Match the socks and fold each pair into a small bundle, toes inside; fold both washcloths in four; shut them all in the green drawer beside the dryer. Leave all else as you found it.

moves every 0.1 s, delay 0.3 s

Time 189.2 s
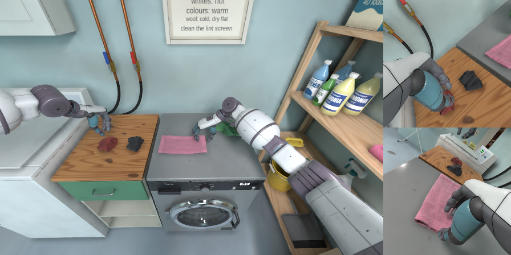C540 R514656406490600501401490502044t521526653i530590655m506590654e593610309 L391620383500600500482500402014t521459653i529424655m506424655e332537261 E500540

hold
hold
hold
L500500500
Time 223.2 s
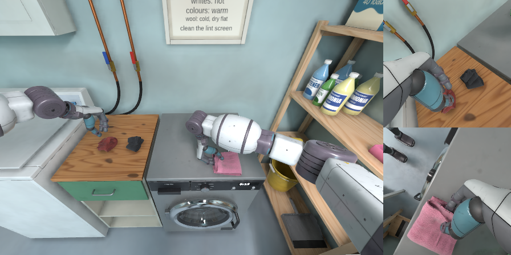C540 R531658371582557494443582505015t522541653i529578654m506573653e595595317 L389620382500600500483500402014t521459653i529424655m506424655e331537258 E500540

R487494501500500508500i501497500m500508503
R488493500500500508500
R492488500501500510500m500502501
R495484500501500514500m500499500
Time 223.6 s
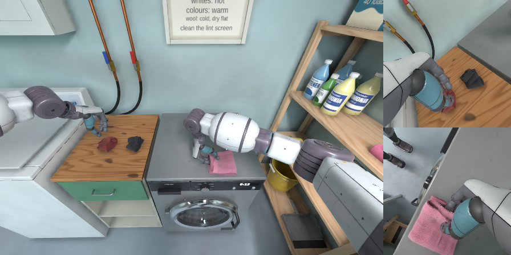C540 R525657371578563494437578505017t522541653i530577654m505580655e594595318 L389620382500600500483500402014t521459653i529424655m506424655e331537258 E500540

R499480501501500516500m500494499
R500480500501500517500m500493498
R501480500501500517500
R500481500501500516500
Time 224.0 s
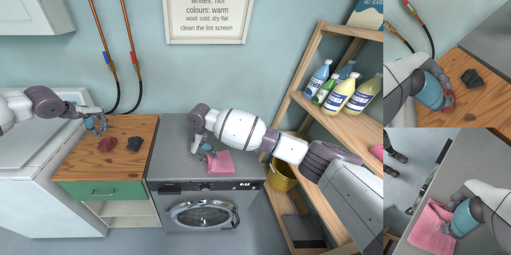C541 R521652371567574495426567505018t522540653i530575654m506582656e598595316 L390620382500600500483500402014t521459653i529424655m506424655e331537258 E500540

R499487500501501511500
R500496500500501505500
hold
hold
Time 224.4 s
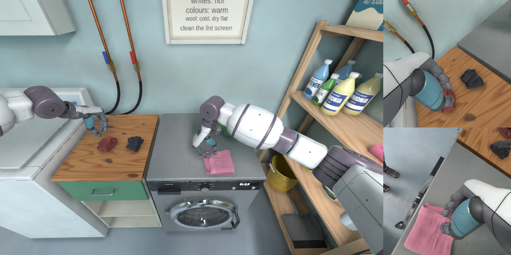C540 R520645371549587497413549506015t522540653i530575654m506576654e606595311 L389620382500600500483500402014t521459653i529424655m506424655e331537258 E500540

hold
R502500500500499501500t500496500i500504500m500504500
R505500500500499503500t500492500i500508500m500507500
R508501500500499505500t500490500i500511500m500510500
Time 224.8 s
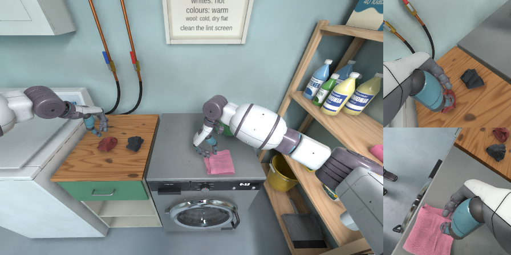C541 R521645371547588496412547507015t522540653i530575654m506576654e608596309 L389620382500600500483500402014t521459653i529424655m506424655e331537258 E500540

R510502500500499507500t500489500i500512500m500511500
R512504499500498508500t500489500i500511500m500511500
R513504499500498509500t500488500i500511500m500511500
R513504500500498510500t500489500i500510500m500510500
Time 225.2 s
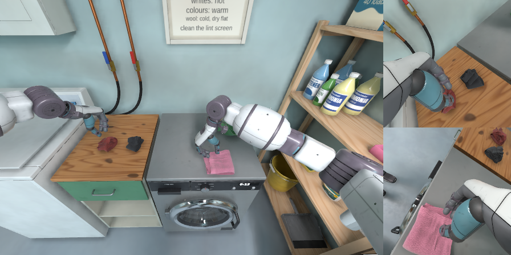C540 R522645371542591497410543506031t521532653i530584654m506584654e610596308 L389620382500600500483500402014t521459653i529424655m506424655e331537258 E500540

R512505500500498510500
R511506500501498510500
R511506500501498510500
R510506500500499509500
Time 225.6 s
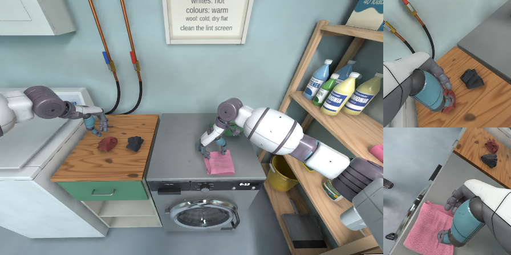C540 R527646371530595498405531503058t521519653i530597654m505597654e617598302 L389620382500600500483500402014t521459653i529424655m506424655e331537258 E500540

R510507500500499508500
R508508500500499508500
R508509500500500508500
R508508500500501507500e509503488
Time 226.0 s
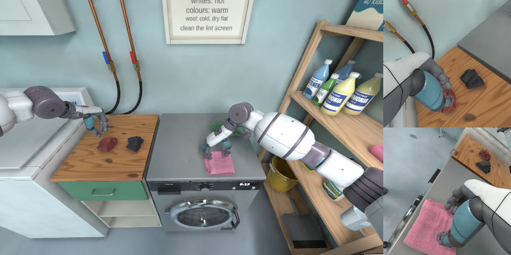C540 R530649371518598500402518501062t521517653i530599654m505599654e623601295 L389620382500600500483500402014t521459653i529424655m506424655e331537258 E500540

R508510500500500507500e509503488
R507509500500500507500
R505510500500500506500
R504507500500500505500
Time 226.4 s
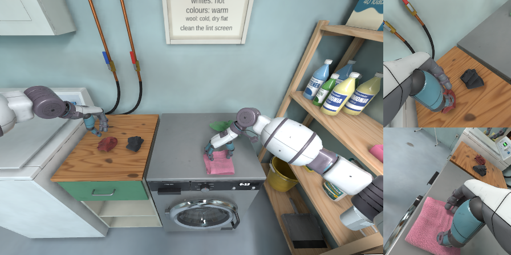C540 R533652371508600500400508501062t521517653i530599654m505599654e626603290 L389620382500600500483500402014t521459653i529424655m506424655e331537258 E500540

R502506500500500504500
R501504499500500502500
R500502500
hold
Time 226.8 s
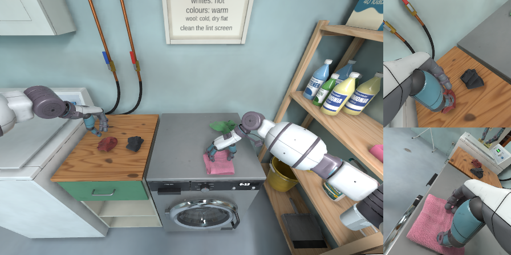C540 R535655371499600500400499500062t521517653i530599654m505599654e628605286 L389620382500600500483500402014t521459653i529424655m506424655e331537258 E500540

hold
R500500500
R500501500
R500504500
R500508500
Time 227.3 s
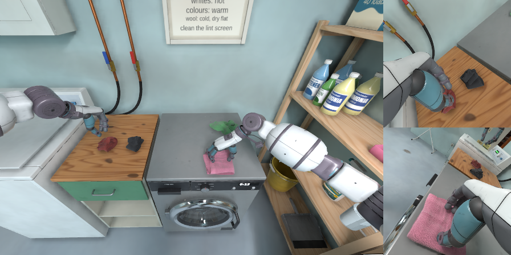C540 R535656371498600500400498500062t521517653i530599654m505599654e628605285 L389620382500600500483500402014t521459653i529424655m506424655e331537258 E500540

R500509500
R500507500
hold
hold
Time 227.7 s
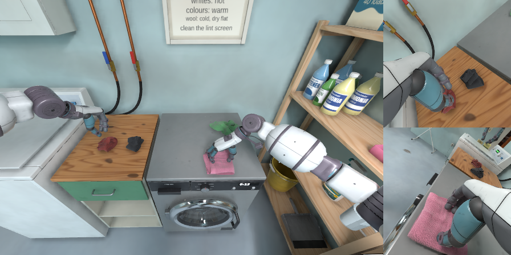C540 R535658371498600500400498500062t521517653i530599654m505599654e628606285 L389620382500600500483500402014t521459653i529424655m506424655e331537258 E500540

hold
R500502500
R500503500
Ri499500500
Ri499500501m501500500
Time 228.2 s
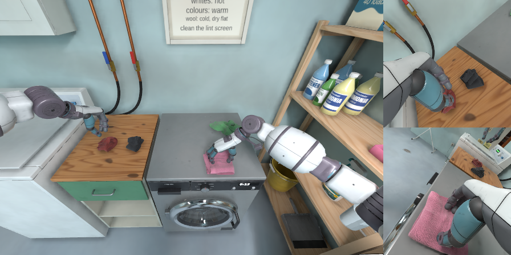C540 R535659371498600500400498500062t521517653i530599654m506599654e628607285 L389620382500600500483500402014t521459653i529424655m506424655e331537258 E500540

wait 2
R495502500
R490501501
R482501501t500501501m500501501
R477501501
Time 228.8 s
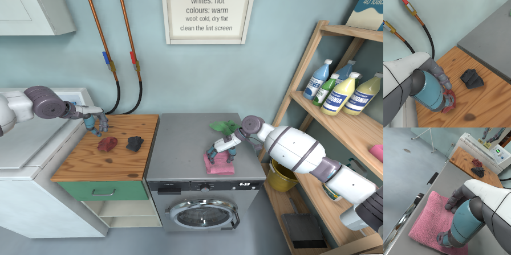C540 R535660371498600500400498500062t521516653i530599655m506599654e628607285 L389620382500600500483500402014t521459653i529424655m506424655e331537258 E500540

R472502501m499501501
R470501502t500501500i500501499
R468501502
R467501502m500502500
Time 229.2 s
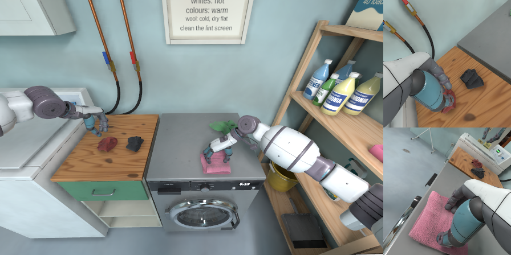C540 R529660371498600500400498500062t521516654i529599655m506599655e624608287 L389620382500600500483500402014t521459653i529424655m506424655e331537258 E500540

R467502501e482503513
R468501501t500501499
R468501501i501501500
R468501502
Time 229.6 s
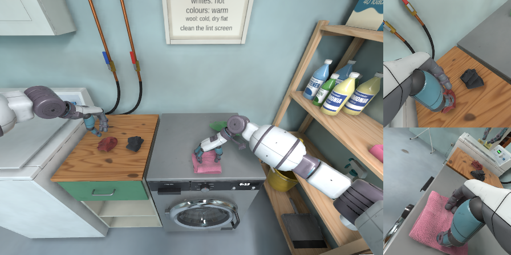C540 R517660372498600500400498500062t521517654i529599654m505599655e618611292 L389620382500600500483500402014t521459653i529424655m506424655e331537258 E500540

R468501502i501501501
R468501502
R468502501m500501500
R468501502i499500500
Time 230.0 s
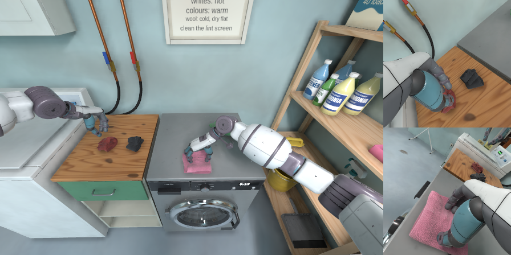C540 R505660373498600500400498500062t521517653i530599654m506599655e610612297 L389620382500600500483500402014t521459653i529424655m506424655e331537258 E500540

R469501502
R469501502
R468501502
R468501502t500500501
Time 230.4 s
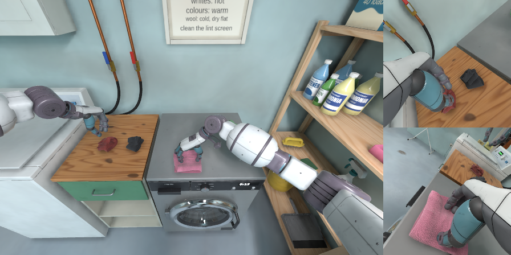C540 R492660374498600500400498500062t521517653i530599655m506600654e601614302 L389620382500600500483500402014t521459653i529424655m506424655e331537258 E500540

R471501501
R474501501e482499509
R479501501
R485501501
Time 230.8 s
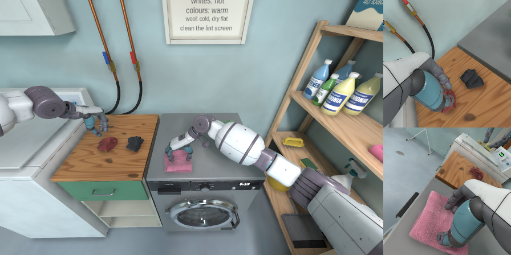C540 R480660374498600500400498500062t521517653i530599655m506599654e592615306 L389620382500600500483500402014t521459653i529424655m506424655e331537258 E500540

R492501501
hold
Rt500501499
hold
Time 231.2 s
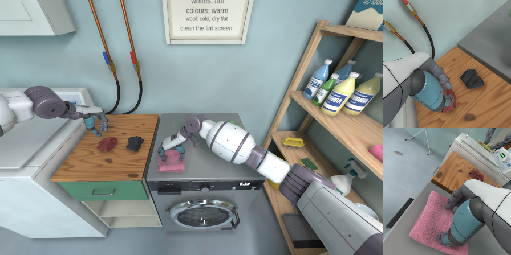C540 R472660375498600500400498500063t521517654i530599655m506599654e586615309 L389620382500600500483500402014t521459653i529424655m506424655e331537258 E500540

Ri501500499m501501500
R500498500
R500493500
R500488500
R500486500
R500486500t500499500m499499500
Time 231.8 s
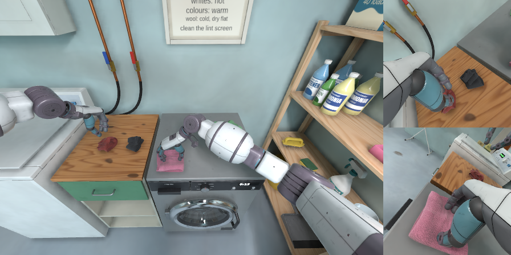C540 R471660375498600500400498500062t521517653i530599654m506600654e585615309 L389620382500600500483500402014t521459653i529424655m506424655e331537258 E500540

R500486500i499500500
R500489500
R500494500
hold
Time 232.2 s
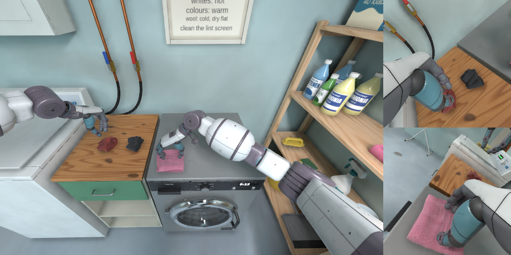C540 R471654375498600500400498500062t521517653i531599654m506600654e586613310 L389620382500600500483500402014t521459653i529424655m506424655e331537258 E500540

Ri500500501
hold
R501499500t500502500i500499500m500499500
R506496502500502500500t500505500i500495500m500495500
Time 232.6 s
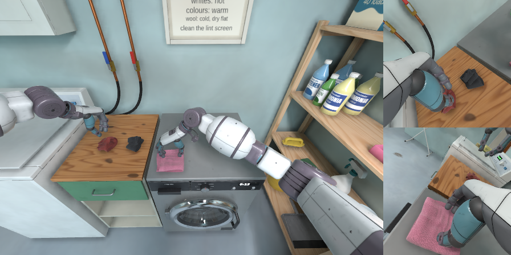C540 R471651375498600500400498500063t521517653i530599654m506599654e586612311 L389620382500600500483500402014t521459653i529424655m506424655e331537258 E500540

R513492504500505500500t500509500i500492500m500492500
R522487507500508500500t500505500i500494500m500494500
R529483509500510499500t500506500m500499500
R535479511500512499500t500499500m500499500
R539478512500513499500t500502500i500496500m500496500
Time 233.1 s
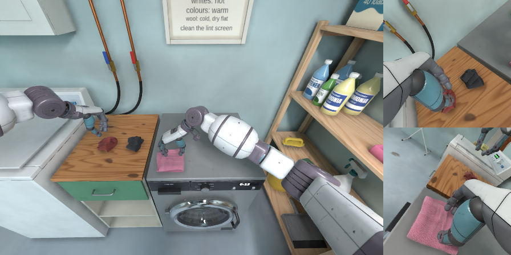C540 R474649376498600500400498505051t521522653i530593655m506593654e588611310 L390620382500600500483500402014t521459653i529424655m506424655e331537258 E500540

R541478512499514500500t500499500i500499500m500499500
R540480512499514500500t501510499i500494499m500497499e530487491
R541483512500514499500t500500501i500499500m500499500
R541485512500513499500t500499500i500501500m500500501
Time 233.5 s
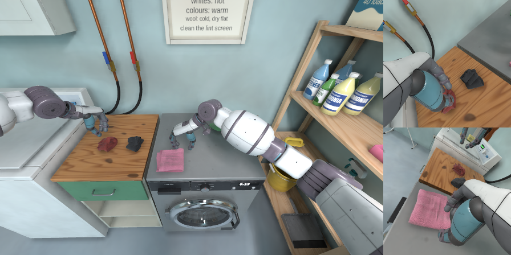C540 R488641380499600500402499521046t521524653i529590654m506590654e598608308 L389620382500600500483500402014t521459653i529424655m506424655e331537258 E500540

R542490511500513499500t500506499i500495500m500497500
R542493511500512500500t500501500i500500501m500499500
R542496511500510500500t500505500i500498500
R543497511500507500500t499497500i500503500
